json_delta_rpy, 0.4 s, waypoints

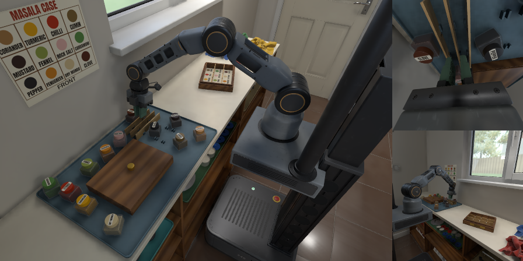R 605 181 86, 0 18 -98, -100 0 0, 14. Base. Camera 46 734 703, 33 -64 -69, -88 -48 2

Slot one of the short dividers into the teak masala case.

{"arm": {"position": {"x": 0.4, "y": -1.8, "z": -54.4}, "rotation": {"roll": 0.1, "pitch": 0.0, "yaw": -0.5}}}
